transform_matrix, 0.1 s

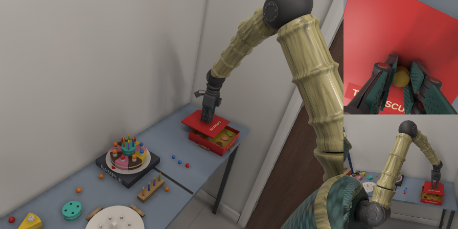R 683 -517 86, 1 0 -100, 17 -99 1, 20. Base. Camera 225 387 714, 51 -67 -53, -75 -65 10
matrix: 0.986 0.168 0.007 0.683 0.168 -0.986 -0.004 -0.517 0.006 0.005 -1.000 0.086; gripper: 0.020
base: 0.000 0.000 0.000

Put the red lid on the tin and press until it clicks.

matrix: 0.986 0.168 -0.002 0.638 0.168 -0.986 -0.003 -0.511 -0.002 0.003 -1.000 0.086; gripper: 0.000
